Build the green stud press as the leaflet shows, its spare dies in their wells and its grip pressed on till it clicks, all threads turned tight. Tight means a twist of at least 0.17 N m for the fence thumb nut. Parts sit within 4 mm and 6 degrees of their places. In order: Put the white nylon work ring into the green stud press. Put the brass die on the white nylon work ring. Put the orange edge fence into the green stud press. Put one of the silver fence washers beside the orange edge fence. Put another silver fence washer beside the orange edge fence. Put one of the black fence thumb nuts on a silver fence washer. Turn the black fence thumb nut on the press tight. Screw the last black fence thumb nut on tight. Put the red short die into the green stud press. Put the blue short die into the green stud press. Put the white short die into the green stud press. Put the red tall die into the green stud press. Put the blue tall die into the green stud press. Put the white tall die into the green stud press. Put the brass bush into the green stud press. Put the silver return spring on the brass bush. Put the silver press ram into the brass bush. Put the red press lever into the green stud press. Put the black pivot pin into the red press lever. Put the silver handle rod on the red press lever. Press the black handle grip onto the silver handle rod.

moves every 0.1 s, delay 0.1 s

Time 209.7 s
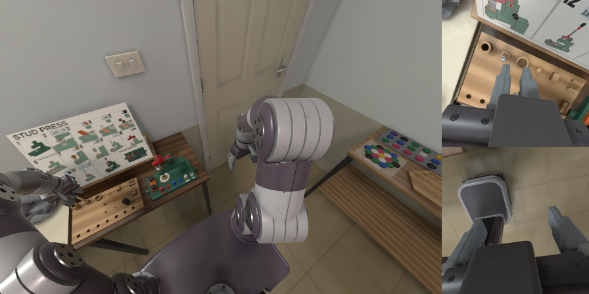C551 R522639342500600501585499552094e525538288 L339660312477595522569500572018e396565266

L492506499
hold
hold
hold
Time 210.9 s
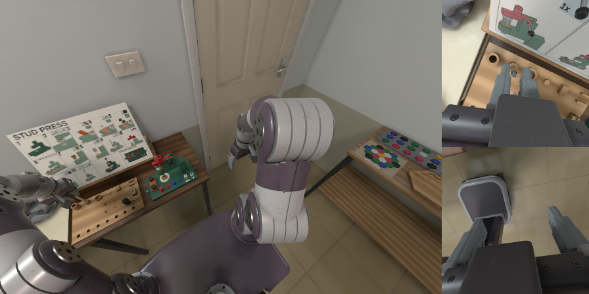C551 R522639342500600501585499552094e524538288 L335663312476594523568500573018e394566266

L502515500
L501518500
L501516499
L501513499
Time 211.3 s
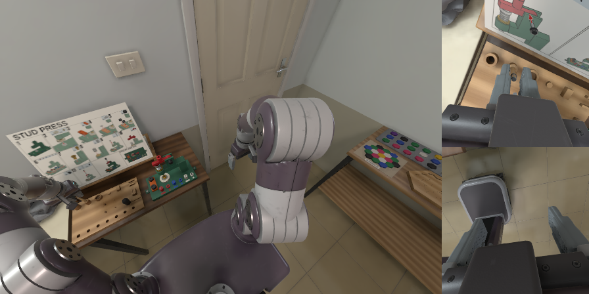C551 R522639342500600501585499552094e524538288 L335670312476594523568500573018e392570268

L501512499
L501510499
L500507499
L500504499
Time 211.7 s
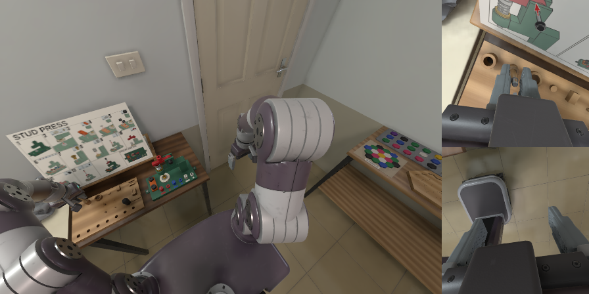C551 R522639342500600501585499552094e524538288 L335674312476594523568500573018e391573269

hold
hold
L501498500500501500482
hold
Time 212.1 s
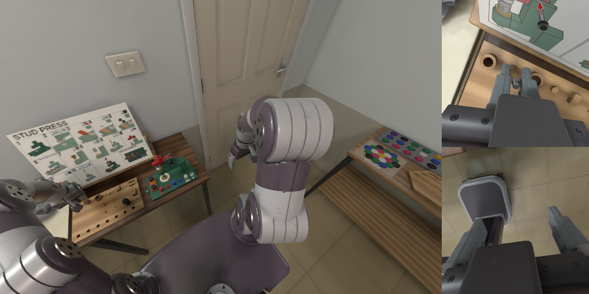C551 R522639342500600501585499552094e524538288 L335675312476594523568500573010e391573269

hold
L501499499
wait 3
L501492500
L501485500
